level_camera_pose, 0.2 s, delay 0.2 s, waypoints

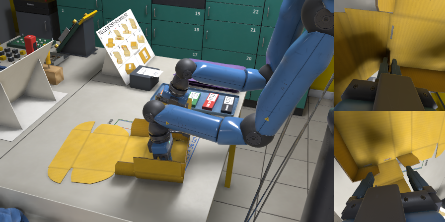R 16 772 1249, -29 95 10, -95 -30 13, 93. L 25 830 1011, 22 98 -4, 19 -1 98, 13. Base. Camera 877, 1 51 86, 100 -2 0
R504693562471595510405470513093 L506707503522598496519499598013 B500500500

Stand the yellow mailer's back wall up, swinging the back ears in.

R504695562470595510406469514094 L501700504520598496518500598047
